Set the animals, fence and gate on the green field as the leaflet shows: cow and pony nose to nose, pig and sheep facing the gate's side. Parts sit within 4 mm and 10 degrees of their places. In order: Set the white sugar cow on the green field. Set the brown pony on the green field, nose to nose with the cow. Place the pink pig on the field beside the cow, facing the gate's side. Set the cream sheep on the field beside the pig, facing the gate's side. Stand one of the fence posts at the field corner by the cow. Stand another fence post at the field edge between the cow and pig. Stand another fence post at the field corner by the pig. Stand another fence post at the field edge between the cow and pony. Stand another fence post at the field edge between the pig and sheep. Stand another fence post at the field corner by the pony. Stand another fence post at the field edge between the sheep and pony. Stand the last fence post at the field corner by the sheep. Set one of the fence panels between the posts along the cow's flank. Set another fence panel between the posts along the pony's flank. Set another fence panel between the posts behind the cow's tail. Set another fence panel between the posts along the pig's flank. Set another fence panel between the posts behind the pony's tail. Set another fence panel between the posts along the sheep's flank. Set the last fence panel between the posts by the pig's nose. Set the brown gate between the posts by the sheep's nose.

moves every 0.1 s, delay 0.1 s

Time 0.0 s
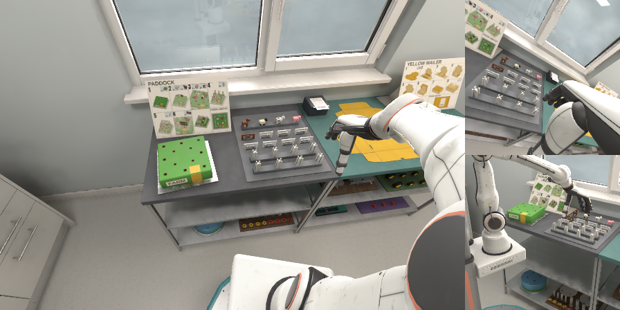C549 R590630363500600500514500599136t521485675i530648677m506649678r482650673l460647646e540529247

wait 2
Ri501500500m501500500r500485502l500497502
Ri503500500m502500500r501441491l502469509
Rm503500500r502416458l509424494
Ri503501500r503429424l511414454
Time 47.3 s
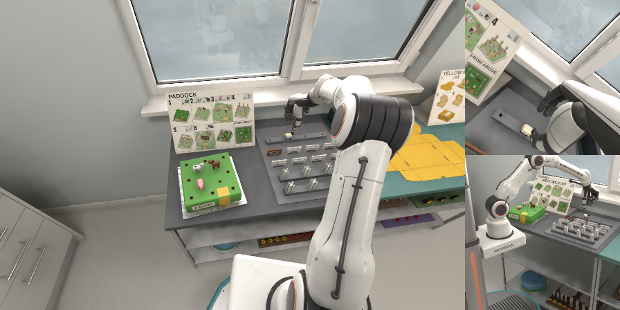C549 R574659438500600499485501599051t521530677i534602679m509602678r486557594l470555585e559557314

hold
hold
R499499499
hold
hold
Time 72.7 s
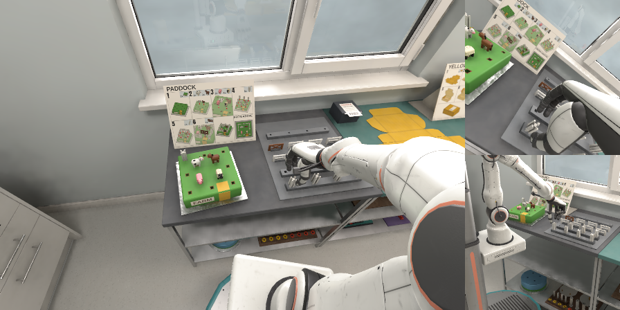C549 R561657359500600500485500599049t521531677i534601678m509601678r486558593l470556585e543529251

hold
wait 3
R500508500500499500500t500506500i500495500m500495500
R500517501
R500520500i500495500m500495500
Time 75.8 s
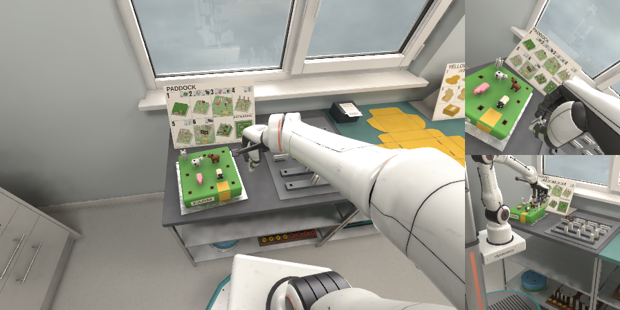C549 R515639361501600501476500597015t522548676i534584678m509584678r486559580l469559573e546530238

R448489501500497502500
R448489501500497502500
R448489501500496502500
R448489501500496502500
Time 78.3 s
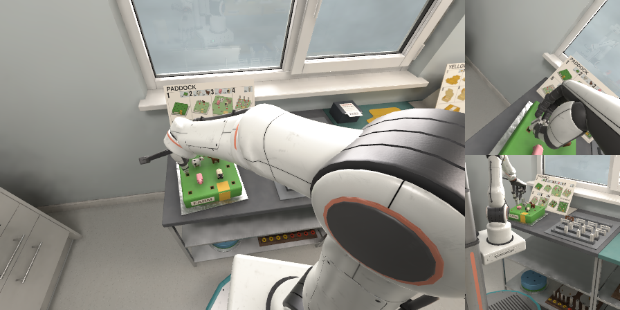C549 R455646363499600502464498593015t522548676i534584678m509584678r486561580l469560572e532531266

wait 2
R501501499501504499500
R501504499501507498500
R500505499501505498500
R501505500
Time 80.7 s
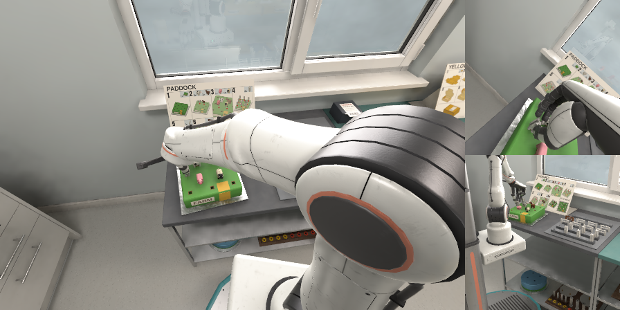C549 R455649363502600503470497595020t522545676i534587678m509587678r486561580l469560572e529532267

R530477504t500486500i500514500m500514500r500497509l500498504
R543487505499501500500t500489500r500499507l501497508
R551498506r500499504l500500505
R553505507499502500500r500500503l501500503
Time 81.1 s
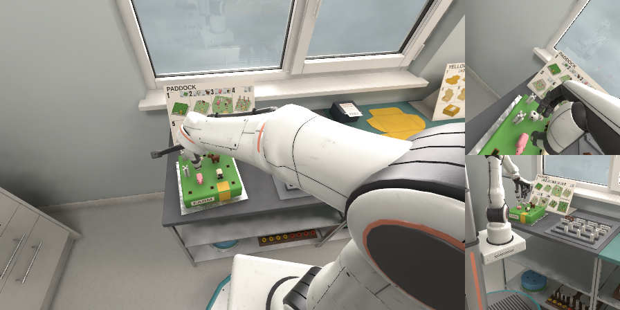C549 R469642365501600503471498596046t521533676i534600678m509600678r486559587l469556579e537530261

R554505507500503500500t500499500l501500502
R554505506r500500503l500500502
R554505506500502499500r500500503l500500502
R555505507500503499500r500500503l500500502
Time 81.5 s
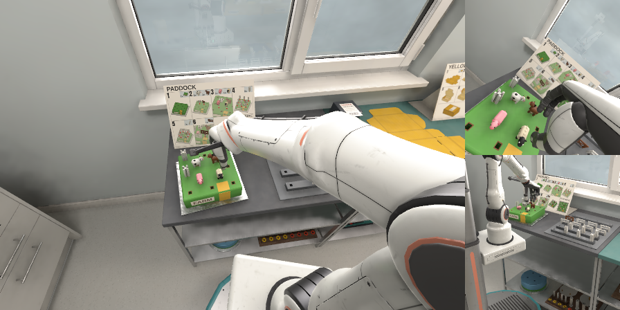C549 R495645368500600502474498596048t521532676i534601678m509601678r486558591l469557582e543529254

R555505507499503499500
R555505507499502499500r500499502l501499501
R555505507500502499500l501499501
R555506506500503499500l501499501
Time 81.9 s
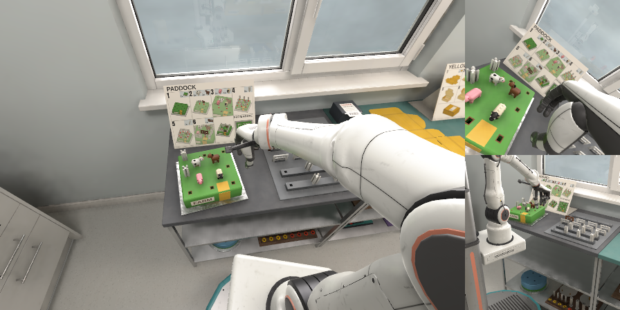C549 R516647371500600501477499597048t521532676i534601678m509601678r486557593l470556584e543529253

R555506506
R555507506499502499500
R555507506499503499500
R555507506500503498500
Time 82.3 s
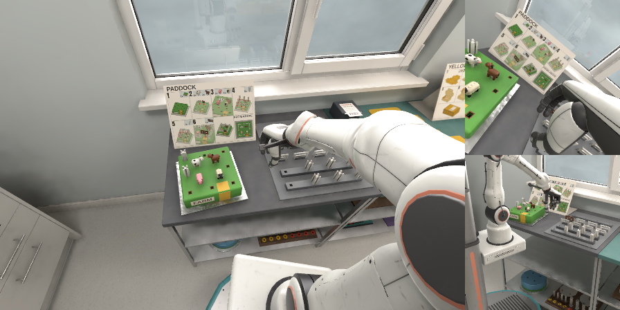C549 R542650374499600500481499598048t521532676i534601678m509601678r486557594l470555584e544529257

R553506506500502498500
R553506506499502499500
R554506506499502499500
R552507506500502499500
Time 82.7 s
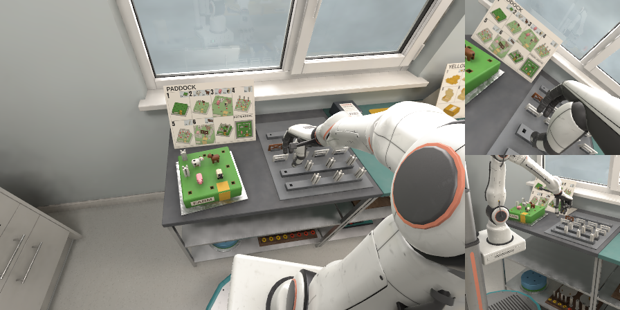C549 R566653377499600500484500599048t521532676i534601678m509601678r486557594l470555584e548530266

R548507506
R538508504
R525508502
R512505500
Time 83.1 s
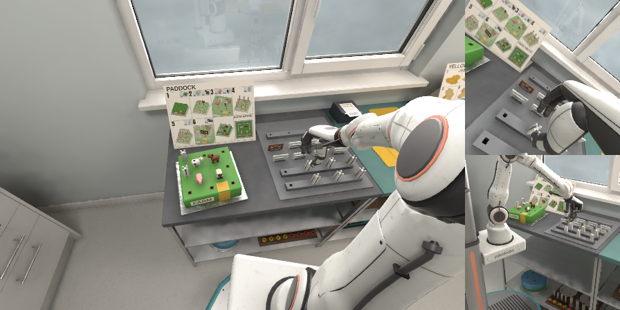C549 R583657379499600500484500599048t521532676i534601678m509601678r486557594l470555584e554533273

hold
hold
hold
hold
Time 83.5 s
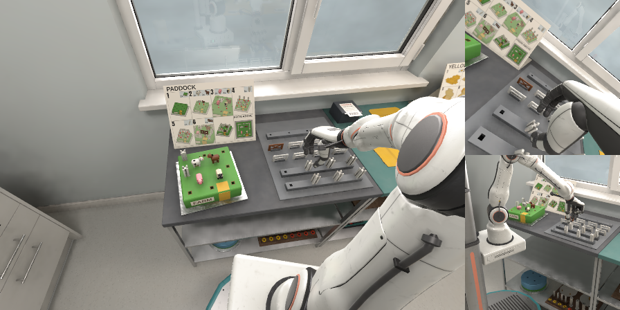C549 R584657380500600500485500599048t521532676i534601678m509601678r486557594l470555584e554533274

hold
R499499499
hold
hold
hold
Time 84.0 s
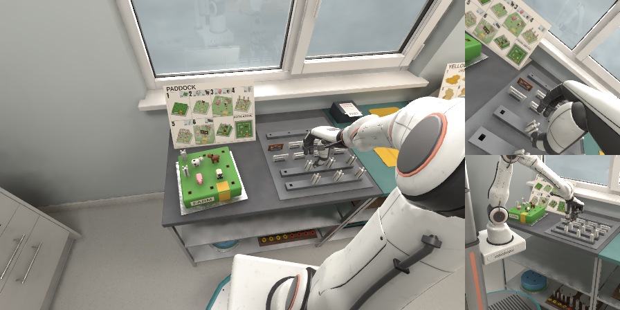C549 R583657379500600500485500599048t521532676i534601678m509601678r486557594l470555584e554533273

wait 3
R499508500t500505500i500495500m500495500
R499517501
R500521501i500495500m500495500
R500517500t500504500i500495500m500495500
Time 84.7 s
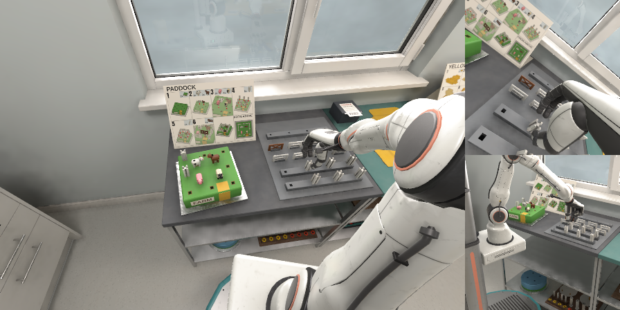C549 R583662380500600500485500599039t522536676i534597678m509597678r486557594l470555584e555533276

R500510499i500495500m500495500
Rt500504500i500495500m500495500
Rt500504500i500495500m500495500
Rt500504500i500495500m500495500
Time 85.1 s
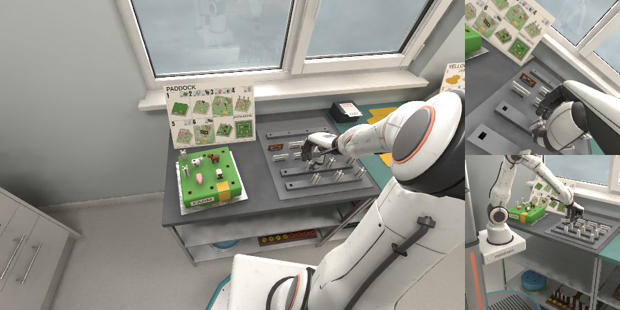C549 R583666380500600500485500599030t522540676i534591678m509591678r486557594l470555584e557534279

Rt500504500i500495500m500494500
Rt500504500i500495500m500494500
Rt500504500i500495500m500494500
Rt499504500i500495500m500494500
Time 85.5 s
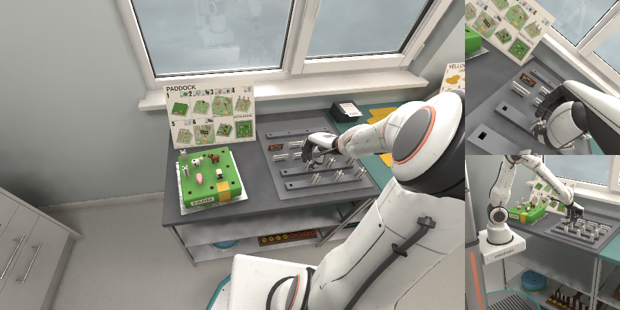C549 R583666380500600500485500599018t522545677i534584678m509583678r486557594l470555584e557534279

R500498499t499499500i500494500m500499500
R500492499t500503499i499499499m499498499
R499483499t501508498i499499499m499497498r500500498l500501498
R498472499t501513497i499498499m499495498r500500496l501500496
